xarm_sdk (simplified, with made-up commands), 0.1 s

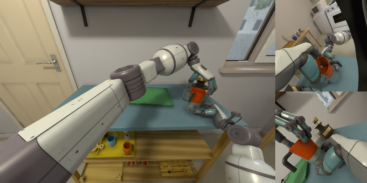R 837 -218 920, 49 85 -20, 87 -50 1, 66, tips 22 13 153, 34 96 154, 9 101 155. L 840 -209 1031, -1 -1 -100, 47 88 -1, 72, tips 22 -11 153, 34 -105 155, 9 -103 154. Camera 254 24 1303, 85 22 -47, 25 -97 0
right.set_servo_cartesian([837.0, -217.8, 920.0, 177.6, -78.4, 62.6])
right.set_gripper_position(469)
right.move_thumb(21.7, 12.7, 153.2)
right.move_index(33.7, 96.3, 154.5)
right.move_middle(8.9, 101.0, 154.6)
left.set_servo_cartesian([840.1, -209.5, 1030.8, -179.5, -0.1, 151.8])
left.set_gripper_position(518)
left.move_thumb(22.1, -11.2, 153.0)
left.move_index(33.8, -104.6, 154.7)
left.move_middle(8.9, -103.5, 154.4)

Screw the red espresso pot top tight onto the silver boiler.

right.set_servo_cartesian([837.4, -217.4, 919.6, 177.8, -78.5, 62.5])
right.set_gripper_position(361)
right.move_thumb(22.7, 41.6, 149.1)
right.move_index(32.8, 83.2, 152.5)
right.move_middle(8.1, 84.8, 151.4)
left.set_servo_cartesian([840.0, -210.5, 1028.8, -179.3, -0.3, 151.9])
left.set_gripper_position(516)
left.move_thumb(22.5, -10.3, 152.9)
left.move_index(33.0, -105.2, 154.7)
left.move_middle(8.9, -104.1, 154.9)
